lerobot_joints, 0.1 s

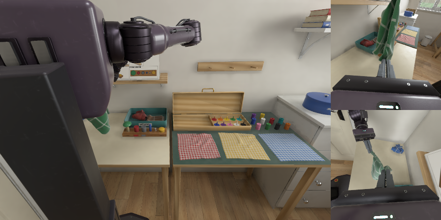R joints 95 57 -104 130 -37 -14 71, 445 -30 1202, 37 58 -72, 93 -20 32, 2. L joints 18 61 -46 95 -40 31 26, 439 151 1045, 17 -90 -40, -98 -19 2, 2. Torso joints 945. Base. Camera -431 -201 1482, 86 -19 -48, -22 -97 -2
{"right_j1.pos": 95.1, "right_j2.pos": 56.8, "right_j3.pos": -104.4, "right_j4.pos": 129.8, "right_j5.pos": -36.7, "right_j6.pos": -13.5, "right_j7.pos": 70.6, "right_grip.pos": 2, "left_j1.pos": 17.6, "left_j2.pos": 60.7, "left_j3.pos": -45.5, "left_j4.pos": 94.6, "left_j5.pos": -39.8, "left_j6.pos": 31.3, "left_j7.pos": 26.2, "left_grip.pos": 2, "t1.pos": 944.9, "forward.pos": 0.0, "left.pos": 0.0, "turn_left.pos": 0.0}

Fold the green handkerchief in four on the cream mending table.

{"right_j1.pos": 94.8, "right_j2.pos": 59.1, "right_j3.pos": -104.0, "right_j4.pos": 129.8, "right_j5.pos": -34.7, "right_j6.pos": -11.2, "right_j7.pos": 68.1, "right_grip.pos": 0, "left_j1.pos": 18.9, "left_j2.pos": 58.5, "left_j3.pos": -47.1, "left_j4.pos": 91.2, "left_j5.pos": -40.9, "left_j6.pos": 35.0, "left_j7.pos": 22.9, "left_grip.pos": 5, "t1.pos": 944.9, "forward.pos": 0.1, "left.pos": 0.1, "turn_left.pos": 0.0}
